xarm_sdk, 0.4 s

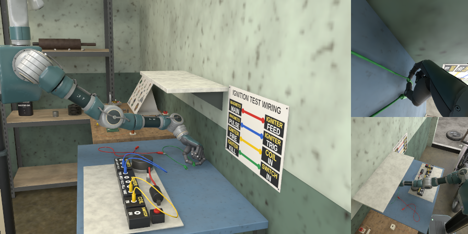R 644 -397 13, -41 -43 -81, 72 -69 1, 1, tips 18 35 105, 20 58 108, 7 44 63, -10 41 57, -22 41 52. Base. Camera -232 -1448 584, 57 78 -25, 81 -59 2
arm.set_servo_cartesian([644.5, -396.8, 12.7, 179.5, 36.4, 46.0])
arm.set_gripper_position(5)
arm.move_thumb(17.5, 35.4, 105.2)
arm.move_index(20.5, 57.9, 108.1)
arm.move_middle(6.7, 44.1, 63.1)
arm.move_ring(-9.7, 41.4, 57.0)
arm.move_little(-21.5, 41.3, 51.5)
base.move(0.0, 0.0, 0.0)

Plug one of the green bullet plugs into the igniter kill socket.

arm.set_servo_cartesian([624.0, -428.9, 52.5, 168.9, 36.0, 27.7])
arm.set_gripper_position(0)
arm.move_thumb(18.5, 38.4, 104.4)
arm.move_index(19.2, 53.0, 105.1)
arm.move_middle(6.7, 45.2, 62.4)
arm.move_ring(-10.7, 42.4, 56.2)
arm.move_little(-21.1, 41.4, 51.3)
base.move(0.1, 0.0, 0.0)
